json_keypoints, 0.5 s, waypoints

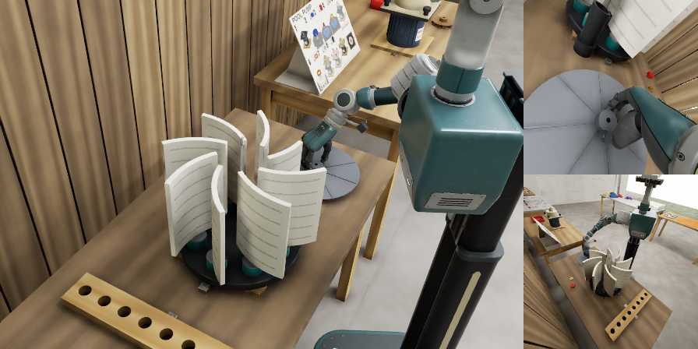R 221 -457 736, 1 0 -100, 85 53 1, 34, tips 15 19 124, 24 68 125, 7 67 125, -9 41 58, -21 40 52. Base. Camera 416 863 1801, -2 -76 -64, -100 -1 4
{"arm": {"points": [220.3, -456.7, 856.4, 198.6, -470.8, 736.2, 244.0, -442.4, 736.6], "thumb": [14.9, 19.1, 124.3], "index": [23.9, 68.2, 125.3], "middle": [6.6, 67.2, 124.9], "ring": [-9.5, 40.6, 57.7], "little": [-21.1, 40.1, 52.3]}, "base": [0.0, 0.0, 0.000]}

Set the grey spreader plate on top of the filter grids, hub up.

{"arm": {"points": [220.3, -441.0, 969.5, 205.1, -451.8, 849.5, 235.9, -429.5, 849.6], "thumb": [18.9, 56.4, 112.2], "index": [21.1, 49.2, 119.4], "middle": [5.5, 49.2, 117.9], "ring": [-10.1, 42.3, 56.0], "little": [-21.0, 40.7, 51.4]}, "base": [0.0, 0.1, 0.000]}
